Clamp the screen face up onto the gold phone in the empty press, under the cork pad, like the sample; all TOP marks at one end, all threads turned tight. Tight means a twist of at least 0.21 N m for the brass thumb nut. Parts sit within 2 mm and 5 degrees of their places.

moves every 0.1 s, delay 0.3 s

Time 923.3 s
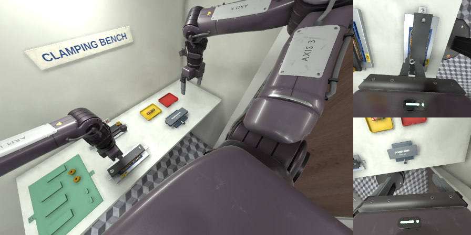C552 R521598375500600500574500567110e572508322 L435646305500600500572500431014e406549246

L514508509
L505506502
hold
hold
L500499499
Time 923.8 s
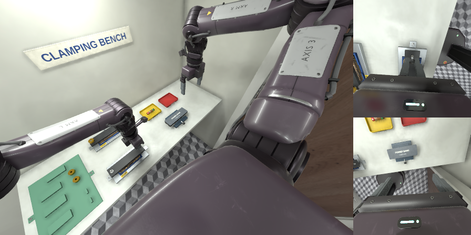C552 R521598375500600500574500567110e572508321 L451649316500600500572500431014e417552255

hold
L500501499
L500503499
L500504499
L500504499
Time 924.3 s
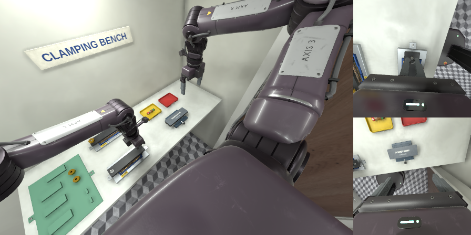C552 R521598375500600500574500567110e572508322 L451650316500600500572500431014e418552256

L500504499
L500504498
L500504498
L500505498
L500505498
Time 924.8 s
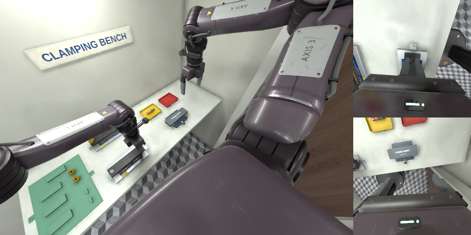C552 R521598375500600500574500567110e572508322 L451652316500600500572500431014e418554256

L500504498
L500503499
L500502499500500500512
hold
hold
